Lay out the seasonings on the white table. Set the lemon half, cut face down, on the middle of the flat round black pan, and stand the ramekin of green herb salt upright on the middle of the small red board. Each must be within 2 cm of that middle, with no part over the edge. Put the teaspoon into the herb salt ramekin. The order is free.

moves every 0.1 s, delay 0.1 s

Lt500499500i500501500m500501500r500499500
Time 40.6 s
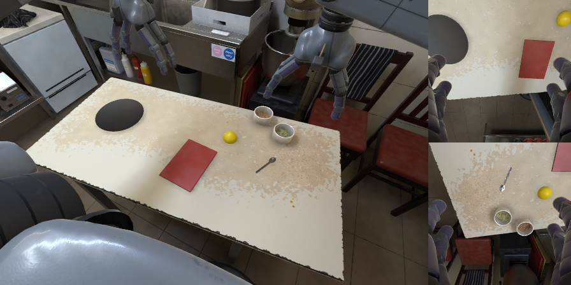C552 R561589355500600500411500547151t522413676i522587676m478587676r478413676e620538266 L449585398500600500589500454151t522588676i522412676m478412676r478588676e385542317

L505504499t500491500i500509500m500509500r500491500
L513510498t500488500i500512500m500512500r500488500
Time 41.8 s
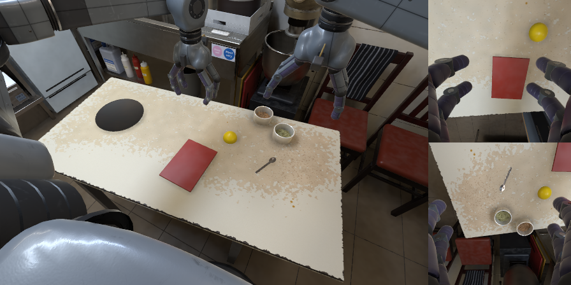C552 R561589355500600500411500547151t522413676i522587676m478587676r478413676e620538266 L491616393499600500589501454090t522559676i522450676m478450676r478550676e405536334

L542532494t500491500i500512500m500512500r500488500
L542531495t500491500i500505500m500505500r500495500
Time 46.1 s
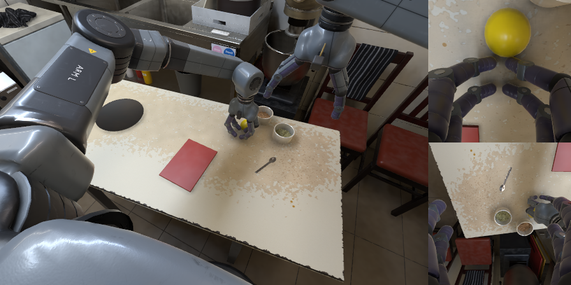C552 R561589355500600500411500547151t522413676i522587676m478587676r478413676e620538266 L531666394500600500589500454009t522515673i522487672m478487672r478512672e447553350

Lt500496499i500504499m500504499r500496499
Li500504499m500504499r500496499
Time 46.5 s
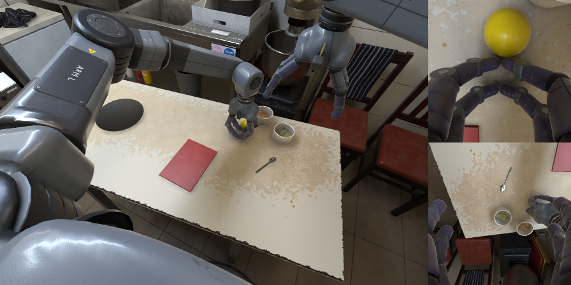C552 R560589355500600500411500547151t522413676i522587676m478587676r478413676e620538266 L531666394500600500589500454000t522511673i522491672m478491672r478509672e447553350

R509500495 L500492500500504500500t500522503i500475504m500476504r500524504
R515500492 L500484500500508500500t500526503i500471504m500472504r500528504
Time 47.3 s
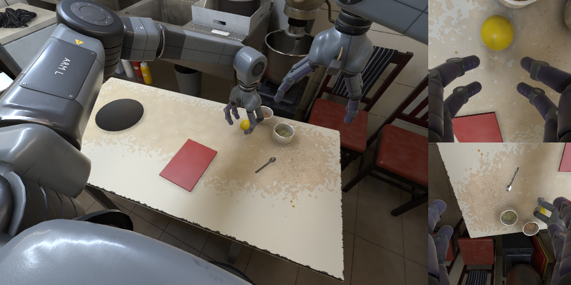C552 R567589352500600500411500546151t522413676i522587676m478587676r478413676e625539261 L532652396501600500572500430058t522539676i522462676m478462676r478538676e446548350

L514498519500513501500
L515499520501513500500
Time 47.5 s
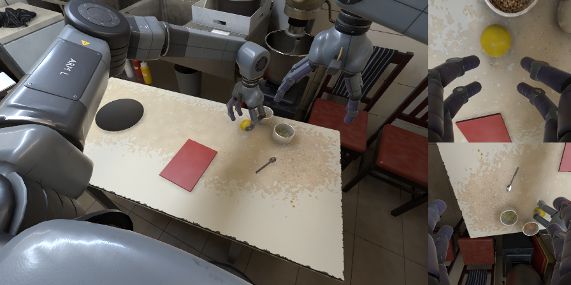C552 R567589352500600500411500547151t522413676i522587676m478587676r478413676e624539261 L536652401500600499563500422058t522539676i522462676m478462676r478538676e450550350

L512500516501510500500
L507500510501507500500
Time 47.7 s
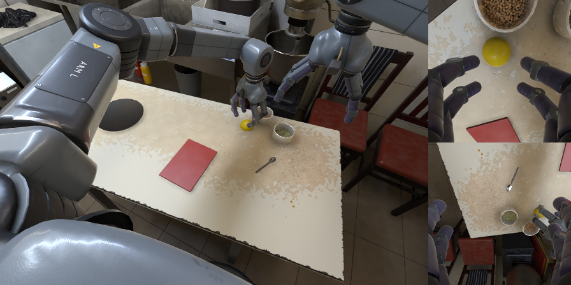C552 R567589352500600500411500547151t522413676i522587676m478587676r478413676e624539261 L538652404500600500557500418058t522539676i522462676m478462676r478538676e455552350

L503500505
L501500501
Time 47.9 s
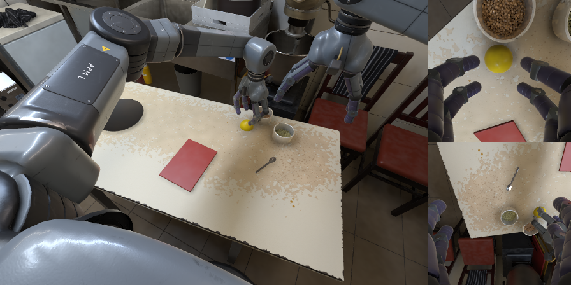C552 R567589352500600500411500547151t522413676i522587676m478587676r478413676e624539261 L539652406499600500554500416058t522539676i522462676m478462676r478538676e456552350

L500499500
hold
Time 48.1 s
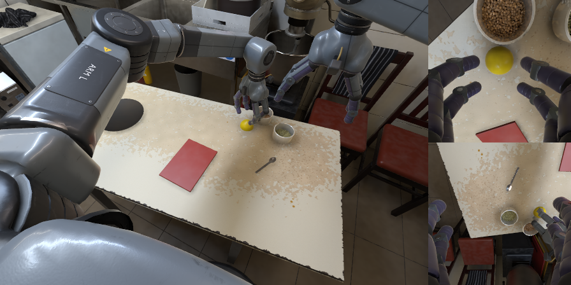C552 R567589352500600500411500547151t522413676i522587676m478587676r478413676e625539261 L540652406500600500554500416058t522539676i522462676m478462676r478538676e456552350

hold
L500510501
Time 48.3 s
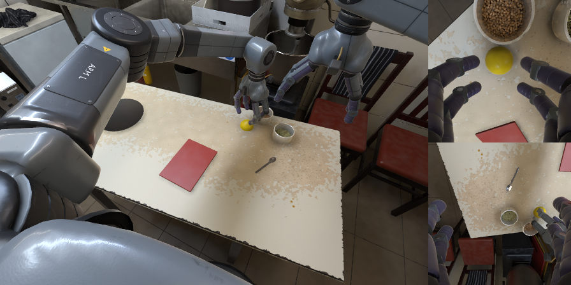C552 R567589352500600500411500547151t522413676i522587676m478587676r478413676e625539261 L540652406500600500554500416058t522539676i522462676m478462676r478538676e456552350

L500520501
L500527500
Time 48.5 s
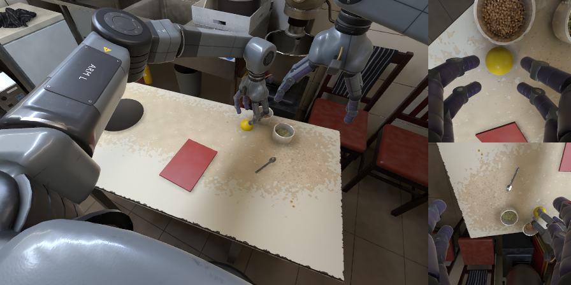C552 R567589352500600500411500547151t522413676i522587676m478587676r478413676e625539261 L540655407500600500554500416058t522539676i522462676m478462676r478538676e457555350

L501528500
L501524500
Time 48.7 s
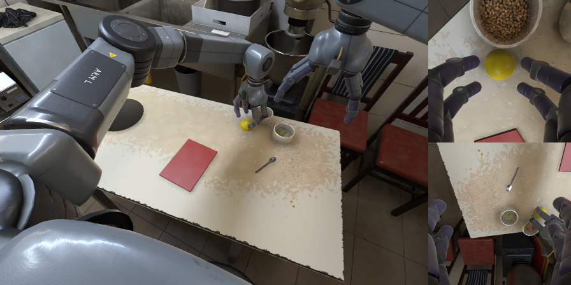C552 R567589352500600500411500547151t522413676i522587676m478587676r478413676e625539261 L540661407499600500554500416058t522539676i522462676m478462676r478538676e459558350

L500516500
L500507500
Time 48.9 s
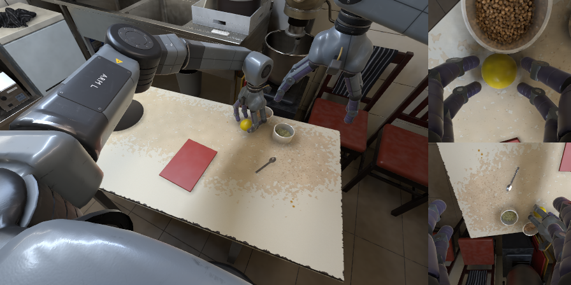C552 R567589352500600500411500547151t522413676i522587676m478587676r478413676e624539261 L540665407499600500554500416058t522539676i522462676m478462676r478538676e460560349

Le501498500
hold
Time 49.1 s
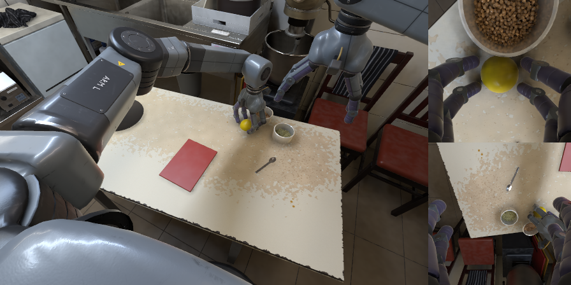C552 R567589352500600500411500547151t522413676i522587676m478587676r478413676e625539261 L540666407500600500554500416058t522539676i522461676m478462676r478538676e460560350

Lr500501500
Lt500496500i500504500m500504500r500496500
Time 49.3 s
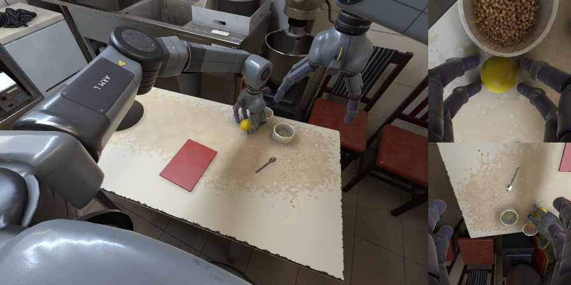C552 R567589352500600500411500547151t522413676i522587676m478587676r478413676e625539261 L540666407500600500554500416058t522539676i522461676m478462676r478538676e460560350

Lt500488500i500512500m500512500r500488500
hold
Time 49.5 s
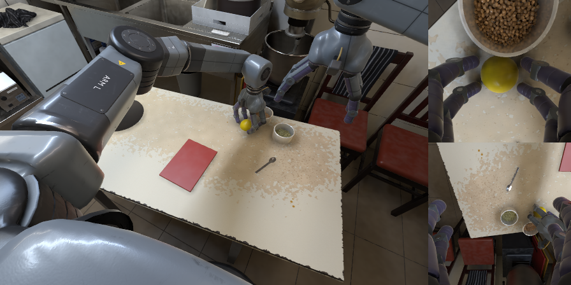C552 R567589352500600500411500547151t522413676i522587676m478587676r478413676e625539261 L540666407500600500554500416055t522537676i522462676m478463676r478537676e460560350

Lt500488500i500512500m500512500r500488500
Lt500499500i500504500m500501500r500499500
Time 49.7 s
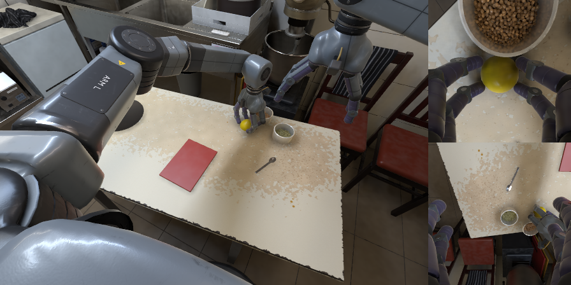C552 R567589352500600500411500547151t522413676i522587676m478587676r478413676e625539261 L540666407500600500554500416040t522529676i522470676m478469676r478531676e460560350

Lt500497499i500505498m500506498r500495498
Lt500494497i500509496m500511496r500490496
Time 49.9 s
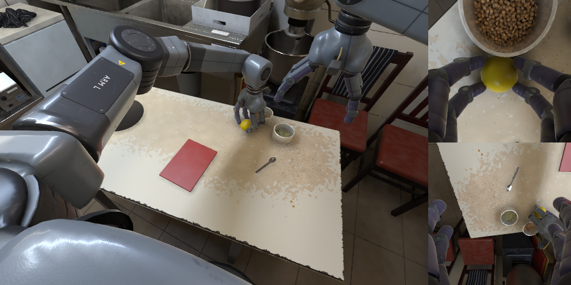C552 R567589352500600500411500547151t522413676i522587676m478587676r478413676e625539261 L540666407500600500554501416039t522529676i522471677m478469676r478531676e460560350

Lt500491497i500511496m500514496r500487496
hold
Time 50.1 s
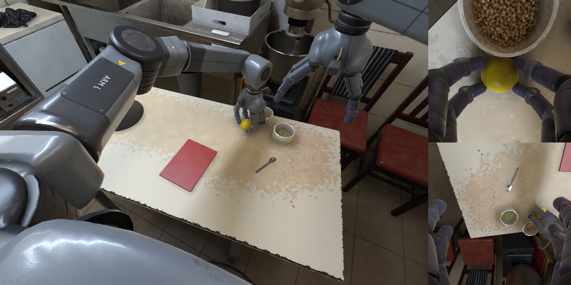C552 R567589352500600500411500547151t522413676i522587676m478587676r478413676e625539261 L540666407500600500554501416037t522528676i522472675m478471676r478530675e460560350

Lm500512497
L500502499
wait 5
L499495500
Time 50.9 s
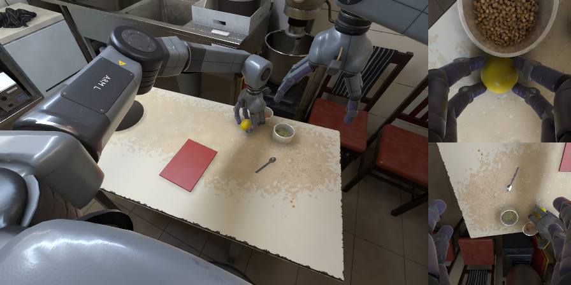C552 R567589352500600500411500547151t522413676i522587676m478587676r478413676e625539261 L540666407500600500554501416037t522528676i522472675m478471676r478529675e460560350

L499487500
L496478501
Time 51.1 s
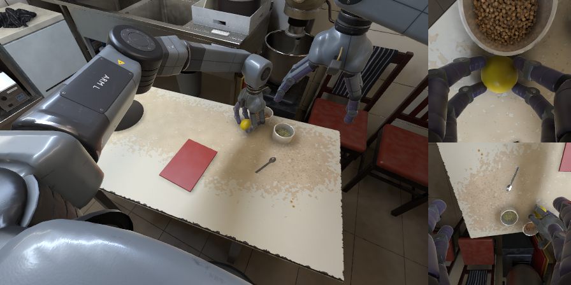C552 R567589352500600500411500547151t522413676i522587676m478587676r478413676e624539261 L540664407500600500554501416037t522528676i522472675m478471676r478529675e459558350

L490474501
L479477503
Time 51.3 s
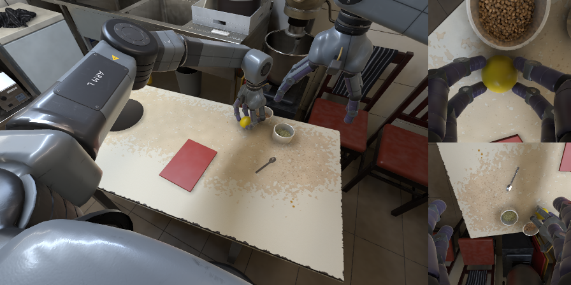C552 R567589352500600500411500547151t522413676i522587676m478587676r478413676e624539261 L537659407500600501554501416037t522528676i522472675m478471676r478529675e456555350

L468484504499500500500
L457492505
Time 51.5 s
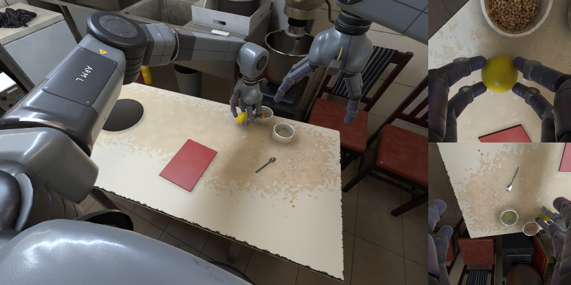C552 R567589352500600500411500547151t522413676i522587676m478587676r478413676e624539261 L531655408500600501554501416037t522528676i522472675m478471676r478529675e449553350

L450497506
L447500506
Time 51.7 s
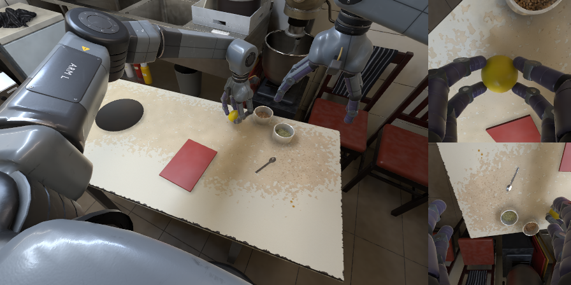C552 R567589352500600500411500547151t522413676i522587676m478587676r478413676e625539261 L520654409500600500554500416037t522528676i522472675m478471676r478529675e440552349

L447499506e462494492
L447499506
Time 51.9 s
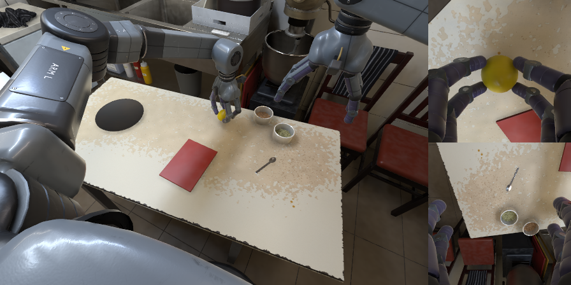C552 R567589352500600500411500547151t522413676i522587676m478587676r478413676e625539261 L508654411500600500554500416037t522528676i522472675m478471676r478529675e432551348

L447500507
L446500507
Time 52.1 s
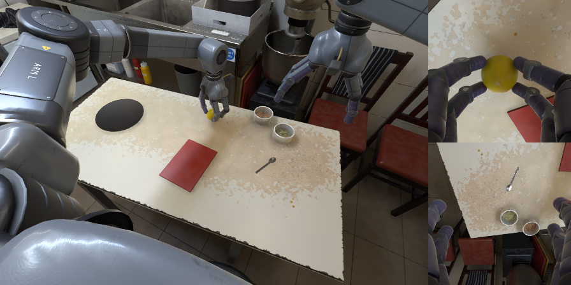C552 R567589352500600500411500547151t522413676i522587676m478587676r478413676e625539261 L497655412500600500554500416037t522528676i522472675m478471676r478529675e423550345

L446499507
L447500506
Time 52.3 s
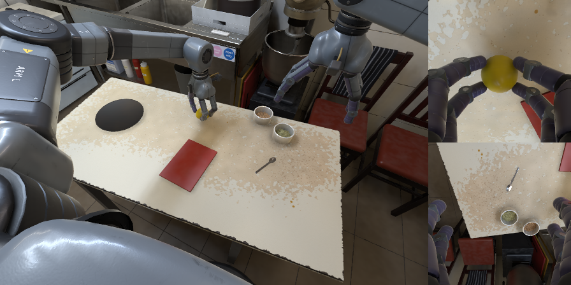C552 R567589352500600500411500547151t522413676i522587676m478587676r478413676e625539261 L485654414500600500554500416037t522528676i522472675m478471676r478529675e416551342

L447500506
L447500506e475498485
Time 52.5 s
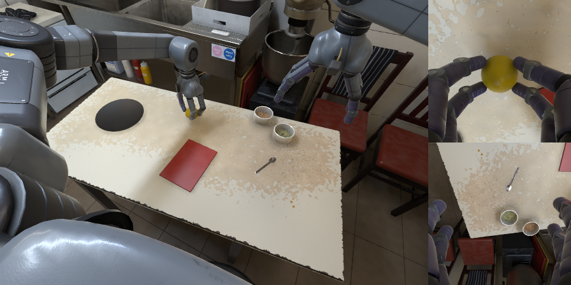C552 R567589352500600500411500547151t522413676i522587676m478587676r478413676e625539261 L473654415500600500554500416037t522528676i522472675m478471676r478529675e409551339

L447500507
L447499507
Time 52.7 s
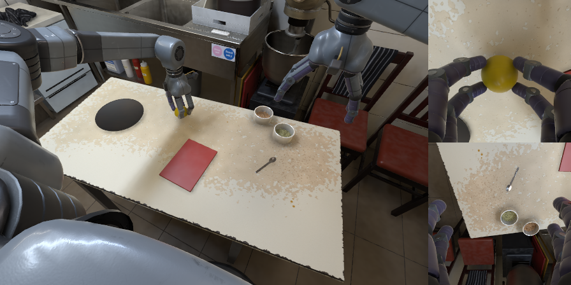C552 R567588352500600500411500547151t522413676i522587676m478587676r478413676e625539261 L461654417500600500553500416037t522528676i522472675m478471676r478529675e404550336

L446499507
L447500506
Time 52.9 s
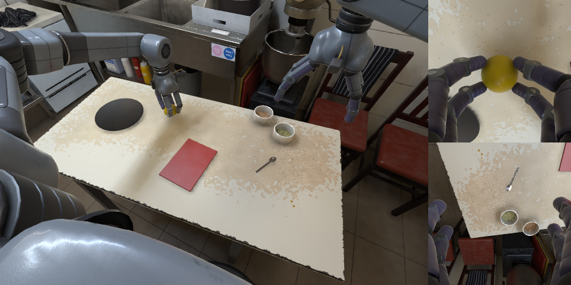C552 R567588352500600500411500547151t522413676i522587676m478587676r478413676e625539261 L449654418500600500554500416037t522528676i522472675m478471676r478529675e399551332

L447500506
L447499507
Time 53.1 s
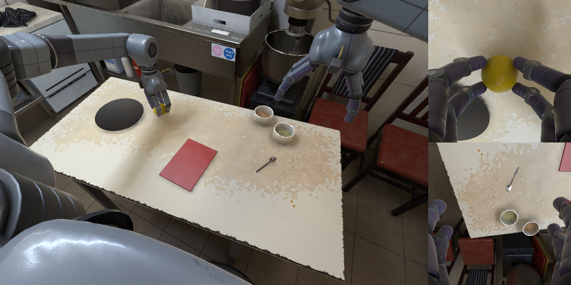C552 R567588352500600500411500547151t522413676i522587676m478587676r478413676e625539261 L438654420500600500554500416037t522528676i522472675m478471676r478529675e396552329

L447499507
L447500506e490501492
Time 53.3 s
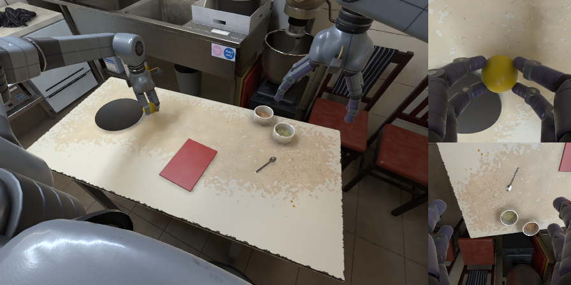C552 R567588352500600500411500547151t522413676i522587676m478587676r478413676e625539261 L426653422500600500554500416037t522528676i522472675m478471676r478529675e393553327

L447500506e493500493
L448500507e496501495
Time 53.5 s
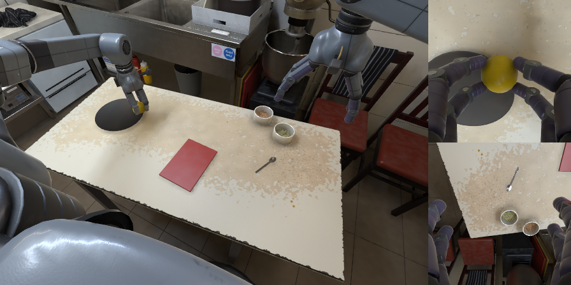C552 R567589352500600500411500547151t522413676i522587676m478587676r478413676e625539261 L414654423500600500554500416037t522528676i522472675m478471676r478529675e391554325

L450501506
L457504505
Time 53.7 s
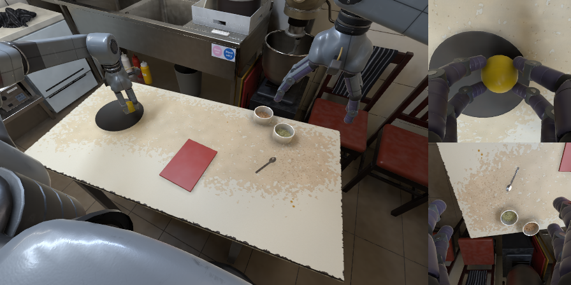C552 R567589352500600500411500547151t522413676i522587676m478587676r478413676e625539261 L403654425500600500554499416037t522528676i522472675m478471676r478529675e391555325

L465509504
L478512503
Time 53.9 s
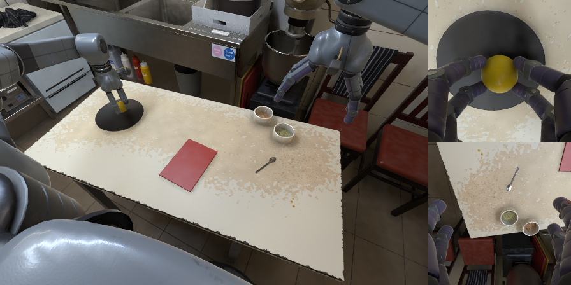C552 R567589352500600500411500547151t522413676i522587676m478587676r478413676e625539261 L395656425500600499554499416037t522528676i522472675m478471676r478529675e391556326

L490513502
L497509501
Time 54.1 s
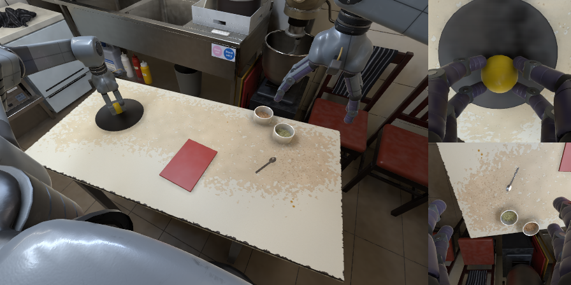C552 R567589352500600500411500547151t522413676i522587676m478587676r478413676e625539261 L393660426500600499554499416037t522528676i522472675m478471676r478529675e392557326

hold
hold
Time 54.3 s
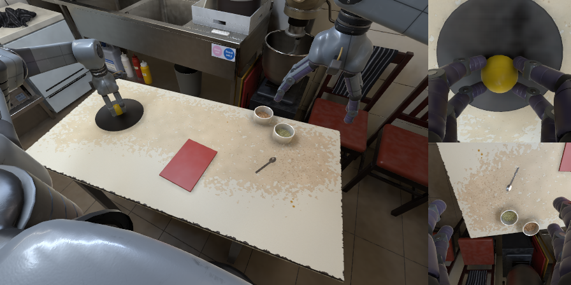C552 R567589352500600500411500547151t522413676i522587676m478587676r478413676e625539261 L392660426500600500554500416037t522528676i522472675m478471676r478529675e393557327

hold
L500506499
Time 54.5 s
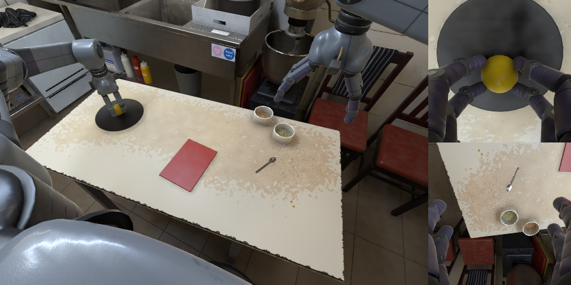C552 R567589352500600500411500547151t522413676i522587676m478587676r478413676e625539261 L392660426500600500554500416037t522528676i522472675m478471676r478529675e393557327

L500512500
L500512500
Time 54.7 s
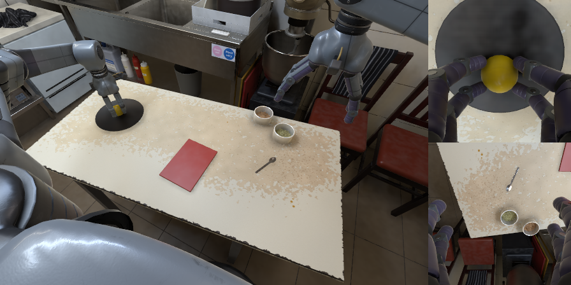C552 R567589352500600500411500547151t522413676i522587676m478587676r478413676e625539261 L392663426500600500554500416037t522528676i522472675m478471676r478529675e393558327

L501508500t500494498i500507498m500509497r500492498
L501504499t500498499i500503499m500503499r500497499
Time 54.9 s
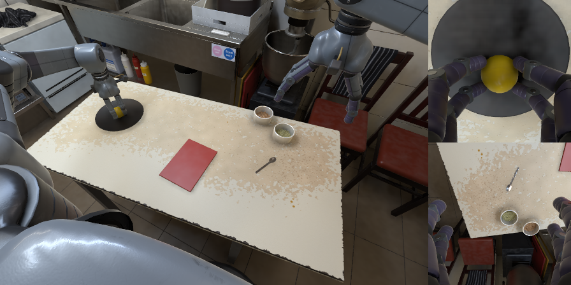C552 R567589352500600500411500547151t522413676i522587676m478587676r478413676e625539261 L392665426500600500554500416037t522528676i522472675m478471676r478529675e394559328

Lt500501500i500499500m500499500r500501500
Lt500502500i500498500m500498500r500502500
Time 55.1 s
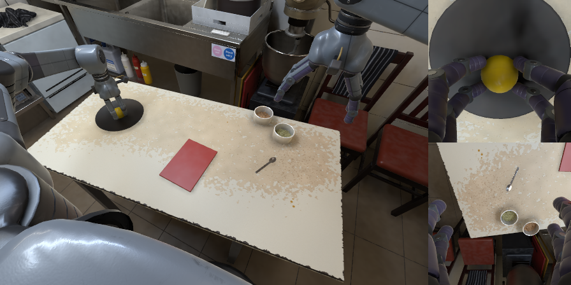C552 R567589352500600500411500547151t522413676i522587676m478587676r478413676e625539261 L392665426500600500554500416039t522529676i522471675m478470675r478531675e394559328

Lt500503500i500497500m500497500r500503500
Lt500504500i500496500m500496500r500504500
Lt500508500i500492500m500492500r500508500
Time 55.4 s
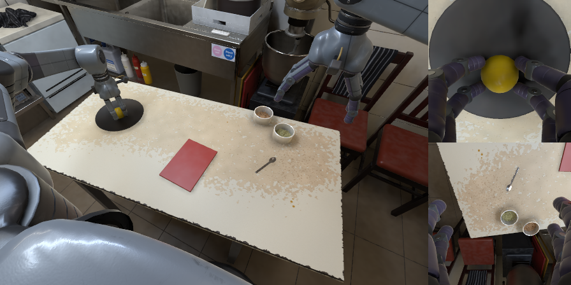C552 R567589352500600500411500547151t522413676i522587676m478587676r478413676e625539261 L392665426500600500554500416043t522531676i522469675m478468675r478533675e394559328

Li500491500m500492500r500508500
Lt500504500i500492500m500493500r500507500
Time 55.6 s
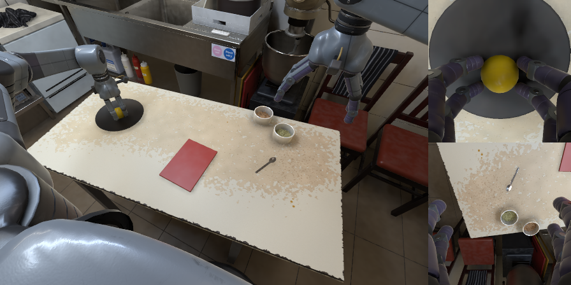C552 R567589352500600500411500547151t522413676i522587676m478587676r478413676e625539261 L392665426500600500554500416053t522537676i522464675m478463675r478537675e394559328

Li500494501m500495501r500503501
hold
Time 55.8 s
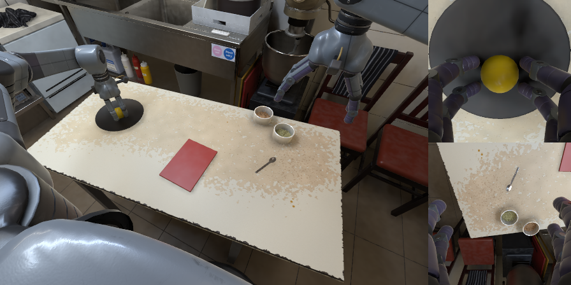C552 R567589352500600500411500547151t522413676i522587676m478587676r478413676e625539261 L392665426500600500554500416058t522538676i522460676m478460676r478540676e394559328

Lr500500501
Lm500499500r500499500
Li500500501m500501500
Li500501500
R500501501t500504500i500496500m500496500r500504500 L500499500m500502500
R501507506500499500500t500512500i500488500m500488500r500512500 L500491500i500502500m500503500r500498500
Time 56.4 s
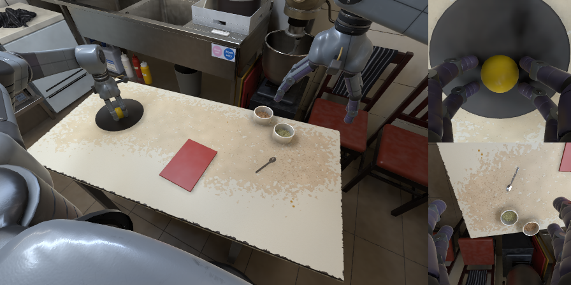C552 R567589352500600500411500547151t522413676i522587676m478587676r478413676e625539261 L392665426500600500554500416059t522538676i522459676m478459676r478539676e394559328

R503515513500497500500 L500480500
R504524520500495500500t500510500i500489500m500489500r500511500 L500468500i500502500
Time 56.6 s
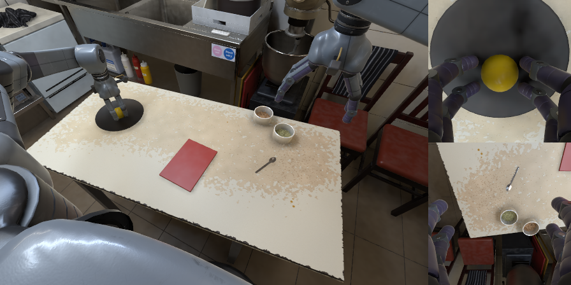C552 R568591354500600500411500546140t522420676i522579676m478579676r478421676e624541263 L392662426500600500554500416058t522538676i522460676m478461676r478539676e392558326

R505530525500494500500t500506500i500489500m500489500r500511500e489510515 L500458500i500502500
R506535529501494500500t500505500i500489500m500489500r500511500e488510515 L501452500
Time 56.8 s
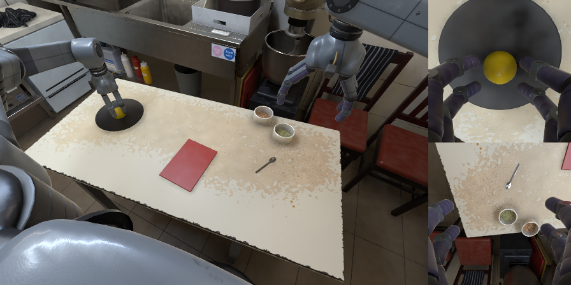C552 R568597359500600499409500542128t522426676i522574676m478574676r478426676e621543266 L392654426500600500554500416057t522538676i522461676m478462676r478538676e390555324

R506537531501494500500t500505500i500489500m500489500r500511500 L500449500
R506538532501493500500t500507500i500489500m500489500r500511500 L500448500
